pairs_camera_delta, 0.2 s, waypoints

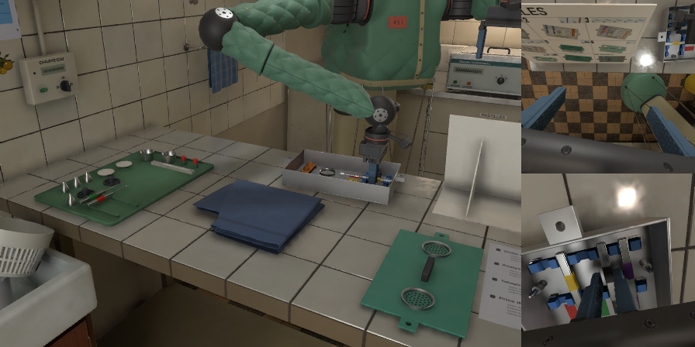R 330 19 1338, 1 92 40, -42 37 -83, 16. L 628 -303 1175, 1 92 40, -74 -26 62, 110. Base. Camera 589, 0 -92 -40

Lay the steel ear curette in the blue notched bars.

R: position x=-3 y=-33 z=-15 rotation rx=-0.1 ry=+0.0 rz=+0.0 | L: position x=+0 y=+0 z=+0 rotation rx=-0.2 ry=-0.3 rz=-0.3 | base forward=+0 left=+0 turn_left=+0.0
